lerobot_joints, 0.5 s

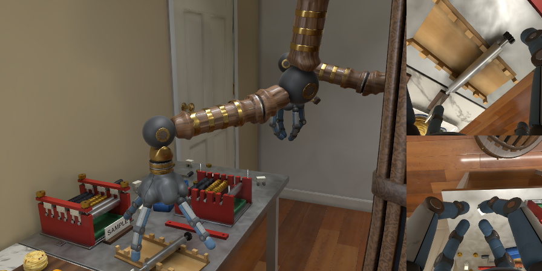R joints -58 -5 31 109 2 -105 -44, 464 -75 981, 0 -1 -100, 32 95 -1, 31, tips 0 -25 178, 26 0 179, 0 26 178, -26 0 179. L joints -44 18 122 93 -16 -83 33, 292 575 842, 0 0 -100, 36 -93 0, 195, tips 0 110 179, 146 0 157, 0 -110 179, -146 0 158. Torso joints 669. Base. Camera -462 944 1309, 81 -54 -23, -56 -83 -3
{"right_j1.pos": -57.6, "right_j2.pos": -5.3, "right_j3.pos": 31.4, "right_j4.pos": 109.4, "right_j5.pos": 2.4, "right_j6.pos": -104.9, "right_j7.pos": -44.3, "right_grip.pos": 16, "right_thumb_x.pos": 0.0, "right_thumb_y.pos": -25.3, "right_thumb_z.pos": 178.5, "right_index_x.pos": 26.4, "right_index_y.pos": 0.4, "right_index_z.pos": 178.9, "right_middle_x.pos": -0.3, "right_middle_y.pos": 25.6, "right_middle_z.pos": 178.4, "right_ring_x.pos": -26.1, "right_ring_y.pos": 0.2, "right_ring_z.pos": 178.5, "left_j1.pos": -44.1, "left_j2.pos": 18.5, "left_j3.pos": 122.2, "left_j4.pos": 92.7, "left_j5.pos": -15.6, "left_j6.pos": -82.9, "left_j7.pos": 33.3, "left_grip.pos": 100, "left_thumb_x.pos": 0.0, "left_thumb_y.pos": 109.6, "left_thumb_z.pos": 179.0, "left_index_x.pos": 146.0, "left_index_y.pos": -0.1, "left_index_z.pos": 157.4, "left_middle_x.pos": 0.2, "left_middle_y.pos": -109.6, "left_middle_z.pos": 179.3, "left_ring_x.pos": -146.0, "left_ring_y.pos": -0.2, "left_ring_z.pos": 157.6, "t1.pos": 669.4, "forward.pos": 0.0, "left.pos": 0.0, "turn_left.pos": 0.0}

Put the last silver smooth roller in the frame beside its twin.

{"right_j1.pos": -57.6, "right_j2.pos": -5.3, "right_j3.pos": 31.4, "right_j4.pos": 109.4, "right_j5.pos": 2.4, "right_j6.pos": -104.9, "right_j7.pos": -44.4, "right_grip.pos": 16, "right_thumb_x.pos": 0.0, "right_thumb_y.pos": -25.6, "right_thumb_z.pos": 178.4, "right_index_x.pos": 26.7, "right_index_y.pos": 0.0, "right_index_z.pos": 179.1, "right_middle_x.pos": -0.3, "right_middle_y.pos": 25.4, "right_middle_z.pos": 178.4, "right_ring_x.pos": -26.0, "right_ring_y.pos": -0.3, "right_ring_z.pos": 178.7, "left_j1.pos": -43.3, "left_j2.pos": 16.2, "left_j3.pos": 120.7, "left_j4.pos": 85.9, "left_j5.pos": -14.1, "left_j6.pos": -77.8, "left_j7.pos": 35.4, "left_grip.pos": 100, "left_thumb_x.pos": 0.0, "left_thumb_y.pos": 109.6, "left_thumb_z.pos": 179.0, "left_index_x.pos": 146.5, "left_index_y.pos": -0.1, "left_index_z.pos": 157.4, "left_middle_x.pos": 0.2, "left_middle_y.pos": -109.9, "left_middle_z.pos": 179.2, "left_ring_x.pos": -146.0, "left_ring_y.pos": -0.2, "left_ring_z.pos": 157.8, "t1.pos": 669.3, "forward.pos": 0.0, "left.pos": 0.0, "turn_left.pos": 0.0}
